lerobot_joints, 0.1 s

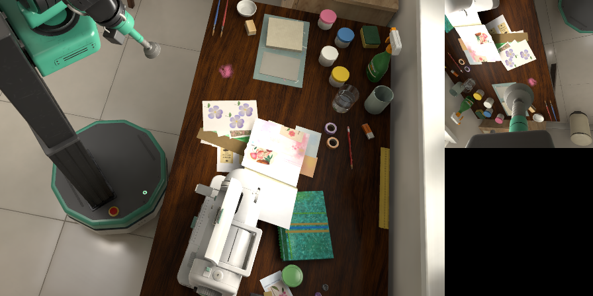R joints 77 -18 0 147 33 45 46, 218 -221 1278, 42 -8 -91, -50 82 -30, 40. Torso joints 945. Camera -43 -806 2123, 28 29 -92, 82 -57 7
{"j1.pos": 77.4, "j2.pos": -17.8, "j3.pos": 0.4, "j4.pos": 146.7, "j5.pos": 33.0, "j6.pos": 45.4, "j7.pos": 46.1, "grip.pos": 100, "t1.pos": 945.5}

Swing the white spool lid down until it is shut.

{"j1.pos": 77.4, "j2.pos": -17.9, "j3.pos": 0.4, "j4.pos": 146.8, "j5.pos": 33.1, "j6.pos": 45.4, "j7.pos": 46.0, "grip.pos": 100, "t1.pos": 945.5}
